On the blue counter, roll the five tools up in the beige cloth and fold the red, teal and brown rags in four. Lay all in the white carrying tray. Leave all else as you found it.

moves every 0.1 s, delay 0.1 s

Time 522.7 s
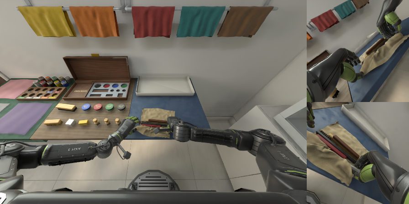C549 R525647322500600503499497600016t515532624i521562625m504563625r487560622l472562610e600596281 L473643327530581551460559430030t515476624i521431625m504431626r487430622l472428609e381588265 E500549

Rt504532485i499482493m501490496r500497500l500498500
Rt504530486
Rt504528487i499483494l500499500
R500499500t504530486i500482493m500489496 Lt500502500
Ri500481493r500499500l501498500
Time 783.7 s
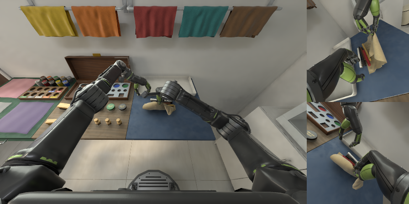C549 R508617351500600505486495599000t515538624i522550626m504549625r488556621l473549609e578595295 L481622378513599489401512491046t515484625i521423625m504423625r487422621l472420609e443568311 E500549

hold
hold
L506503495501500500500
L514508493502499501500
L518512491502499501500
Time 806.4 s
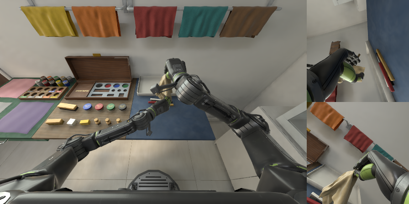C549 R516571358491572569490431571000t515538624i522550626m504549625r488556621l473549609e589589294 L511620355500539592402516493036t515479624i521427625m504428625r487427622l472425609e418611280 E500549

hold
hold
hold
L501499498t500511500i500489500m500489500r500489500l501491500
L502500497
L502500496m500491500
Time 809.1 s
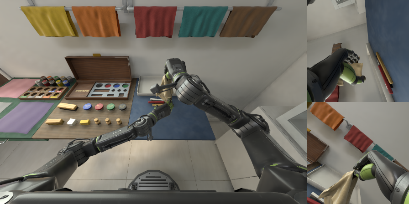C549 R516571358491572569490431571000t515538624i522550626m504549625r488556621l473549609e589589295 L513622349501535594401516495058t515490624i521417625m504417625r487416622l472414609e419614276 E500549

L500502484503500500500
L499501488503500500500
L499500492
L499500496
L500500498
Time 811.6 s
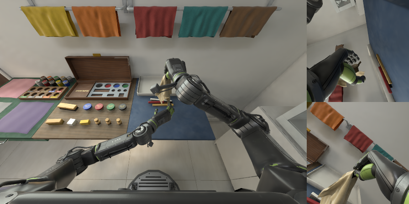C549 R516571358491572569490431571000t515538624i522550626m504549625r488556621l473549609e589589295 L513623343501531595401517495058t515490624i521417625m504417625r487416622l472414609e418618269 E500549

hold
hold
hold
hold
hold
hold
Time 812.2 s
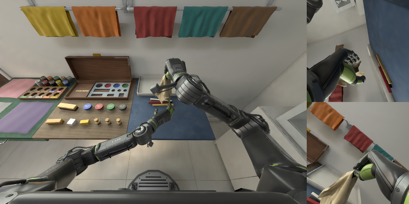C549 R516571358491572569490431571000t515538624i522550626m504549625r488556621l473549609e589589295 L513623343501531595401517495058t515490624i521417625m504417625r487416622l472414609e418618269 E500549

hold
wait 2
L499499500502500500500t500494500i500511500m500510500r500511500l500510500
L499499502504500501500m500511500l500511500
L499499503505500501500t500494500i500505500m500505500r500505500
L499499504506501501500t500496500i500503500m500503500r500503500
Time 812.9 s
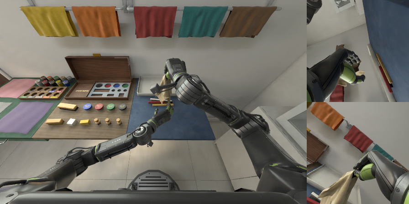C549 R516571358491572569490431571000t515538624i522550626m504549625r488556621l473549609e589589295 L513623343500528596401516496046t515486624i521425625m504424625r487425622l472422609e419618269 E500549

L498499504506501501500t500496500
L498499505506500502500t500496500r500502500
L498499505505500501500t500499500i500501500
L499498505503500500500t500493499i500504499m500502500
L500498506t500497500i500501500m499500500
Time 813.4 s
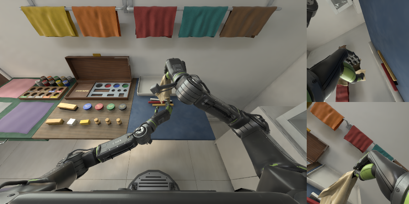C549 R516571358491572569490431571000t515538624i522550626m504549625r488556621l473549609e589589295 L512622346501518598401514498038t515480624i521428625m504427625r487427622l472425609e419619267 E500549

L500498507t500492499i500504500m500502500
L500498507t500502500i500498500m500499500
L500498507
L499498508t500504501i500497500
L499498508
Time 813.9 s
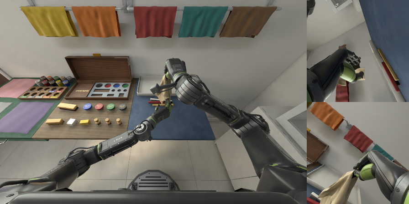C549 R516571358491572569490431571000t515538624i522550626m504549625r488556621l473549609e589589295 L512622351501517598401514498033t515477624i521429625m504428625r487427622l472425609e420619269 E500549

L500498507
L500499506
L500499505
L500498504
hold
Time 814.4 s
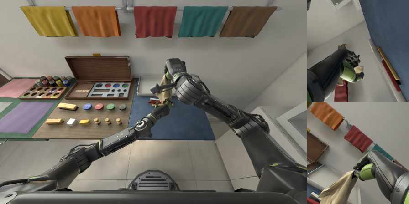C549 R516571358491572569490431571000t515538624i522550626m504549625r488556621l473549609e589589295 L512621355500517598401514498036t515478624i521428625m504427625r487427622l472425609e421618271 E500549

hold
hold
hold
hold
hold
hold
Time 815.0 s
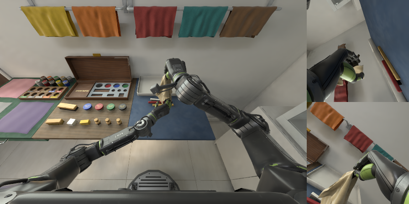C549 R516571358491572569490431571000t515538624i522550626m504549625r488556621l473549609e589589295 L512621355501517598401514498036t515478624i521428625m504427625r487427622l472425609e421618272 E500549

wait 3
Lt500498500m500501500r500502500l500501500
L499498501t500497499i500501500m500501500r500505500l500506500
L499496502t500491498i500504499m500502499r500505500
L499495503t500497500i500501500m500501500
L499496502t501492499i500504500m500502500
Lt500504501i500500501r500498500l501498500
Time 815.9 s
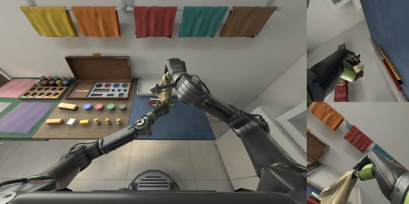C549 R516571358491572569490431571000t515538624i522550626m504549625r488556621l473549609e589589295 L512620356501517599401514498028t515472623i521431625m504429624r487432622l472430609e421617273 E500549

Lt500496499i500502500r500502500l501502500
Lt499499501i500504500m500504500r500505500l500505500
Li500505500
Lt500499501i500504500m500504500r500506500l500505500
Lt500497500i500505500m500504500r500505500l500506500
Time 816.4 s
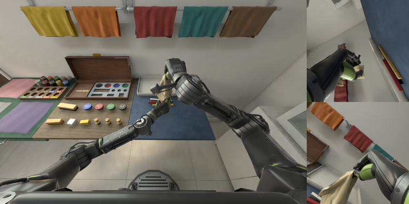C549 R516571358491572569490431571000t515538624i522550626m504549625r488556621l473549609e589589295 L512620357501517598401514498021t515470624i521435625m504433625r487436622l472434609e421617273 E500549

Lt500496500i500505500m500504500r500506500l500506500
Lt500496500i500505500m500504500r500506500l500506500
Lt500496500i500505500m500504500r500506500l500506500
Lt500496500i500505500m500504500r500506500l500506500
Lt500496500i500505500m500504500r500506500l500506500
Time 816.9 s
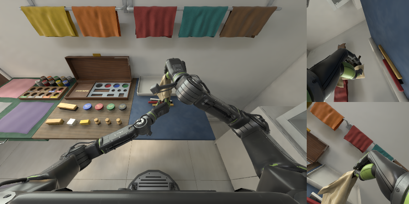C549 R516571358491572569490431571000t515538624i522550626m504549625r488556621l473549609e589589295 L512620357501517598401514498010t515465624i521442625m504439625r487445622l472443609e421617273 E500549

Lt500496500i500505500m500504500r500506500l501506500
Lt500495500i500506500m500504501
Lt500495500i500506499m500504500
Lt500494499i500506498m500505500
Lt500492499m500505500
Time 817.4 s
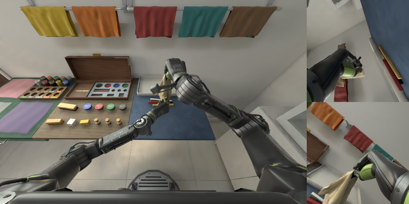C549 R516571358491572569490431571000t515538624i522550626m504549625r488556621l473549609e589589295 L512620357501517598401514498000t515461625i521447626m504445626r487453622l473451610e421617273 E500549

Lt500497499i500503499m500505500
Lt501497499
Lt502489496i499507498m500502498
Lt503481493i498510496m500503497
Lt503475490i498513495m500505497
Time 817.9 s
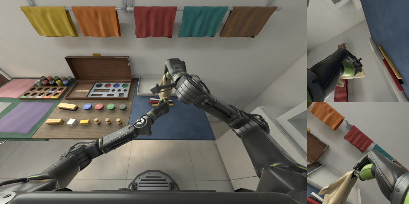C549 R516571358491572569490431571000t515538624i522550626m504549625r488556621l473549609e589589295 L512620357501517598401514498000t514461625i522449626m504450626r487453622l473451610e421617273 E500549

hold
hold
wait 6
L499498499
hold
L497499499
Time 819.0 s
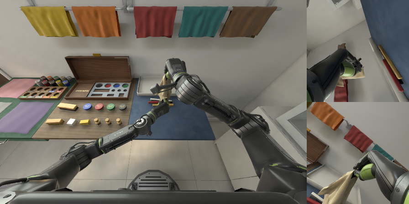C549 R516571358491572569490431571000t515538624i522550626m504549625r488556621l473549609e589589295 L512620357501517598401514498000t512459625i521449626m503450625r487453622l473451610e421617273 E500549

L495499497
L492498496
L491498495
L492498495
L493499496
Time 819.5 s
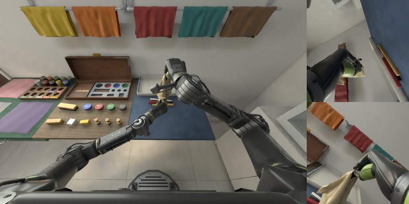C549 R516571358491572569490431571000t515538624i522550626m504549625r488556621l473549609e589589295 L509619356501517599401514498000t512459625i521449626m503450625r487453622l473451610e418616272 E500549

hold
L499498499
hold
hold
hold
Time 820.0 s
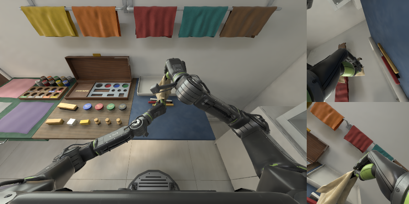C549 R516571358491572569490431571000t515538624i522550626m504549625r488556621l473549609e589589295 L507619355501517598401514498000t512459625i521449626m503450625r487453622l473451610e416616271 E500549

hold
hold
hold
hold
hold
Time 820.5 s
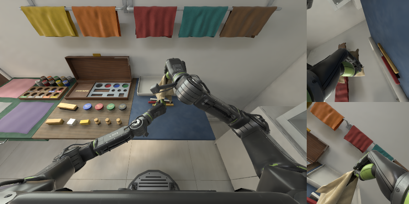C549 R516571358491572569490431571000t515538624i522550626m504549625r488556621l473549609e589589295 L507619355501517599401514498000t512459625i521449626m503450625r487453622l473451610e416616271 E500549

hold
hold
hold
hold
hold
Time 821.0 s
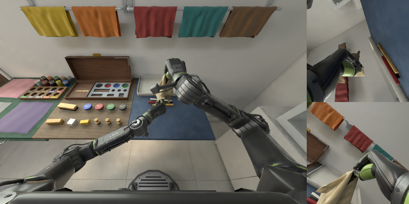C549 R516571358491572569490431571000t515538624i522550626m504549625r488556621l473549609e589589295 L507619355501517598401514498000t512459625i521449626m503450625r487453622l473451610e416616271 E500549

hold
hold
hold
hold
hold
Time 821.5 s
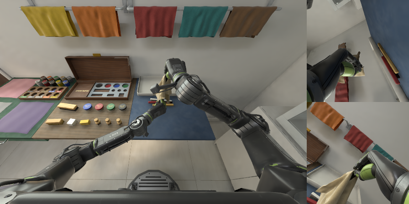C549 R516571358491572569490431571000t515538624i522550626m504549625r488556621l473549609e589589295 L507619355501517598401514498000t512459625i521449626m503450625r487453622l473451610e416616271 E500549

hold
hold
hold
hold
hold
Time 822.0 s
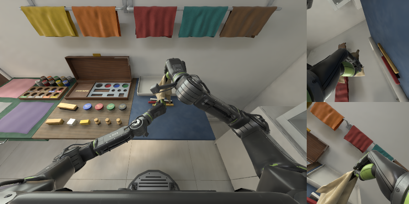C549 R516571358491572569490431571000t515538624i522550626m504549625r488556621l473549609e589589295 L507619355501517598401514498000t512459625i521449626m503450625r487453622l473451610e416616271 E500549

hold
hold
hold
L499498499
L495494497498500499500
R501499499 L489489496495501496500
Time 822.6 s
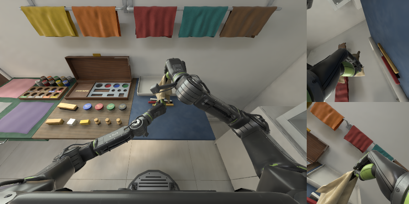C549 R516571358491572569490431571000t515538624i522550626m504549625r488556621l473549609e589589295 L507619355501517598401514498000t512459625i521449626m503450625r487453622l473451610e416616271 E500549

R502499499 L484485495493501494500
R503499498 L482482495492501493500
R504498498 L482480494491501493500
R504498499 L482478493490501492500
R504499499 L483478494490501492500
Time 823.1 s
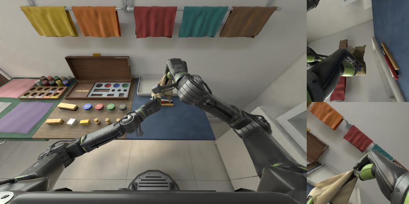C549 R517570358491572569490431571000t515538624i522550626m504549625r488556621l473549609e591589294 L500612352505530595403524497000t512459625i521449626m503450625r487453622l473451610e406609273 E500549

R504499499 L485478495490500492500
R505500499 L488477495490500492500
R506500499 L491476496491501493500
R507501498 L491474497491501493500e485476508
R507501498 L492474497491501492500e486475508
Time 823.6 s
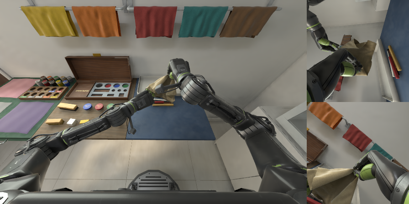C549 R520571358491572569490431571000t515538624i522550626m504549625r488556621l473549609e593589292 L492600349512546588408538493000t512458625i521449626m503450625r487453622l473451610e395598276 E500549

R508502498 L492474496490501492500e487477506
R509503498 L492473496490501492500e488478505
R508504498 L494472496491501492500
R508504498 L495473498490501492500
R507503498 L496473498490501492500
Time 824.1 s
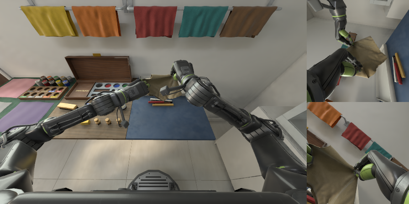C549 R524573357491572569490431571000t515538624i522550626m504549625r488556621l473549609e597589289 L489587347522559578414549487000t512458625i521449626m503450625r487453622l473451610e388585279 E500549

R506503498 L497475498491501492500
R505503498 L498475499491500492500
R504502498 L499475499490500492500
R504502498t501510497i499494498r500499500 L500475499489501491500
R504503498e505498496 L500475499489501491500
